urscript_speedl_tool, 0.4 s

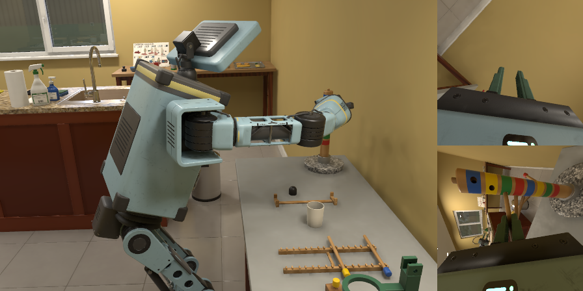R 415 457 1602, -7 38 92, 38 87 -33, 9. L -186 467 2153, 83 38 41, 15 -86 48, 27. Base. Camera 732, -1 34 94, 100 3 0

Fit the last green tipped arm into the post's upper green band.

speedl(in_tool([0.029, -0.003, 0.025, 0.00, -0.02, 0.02]), a=5) # right
rq_move(255) # right
speedl(in_tool([0.000, 0.000, 0.000, 0.00, 0.00, 0.00]), a=5) # left
rq_move(193) # left
set_base([0.000, 0.000, 0.000])
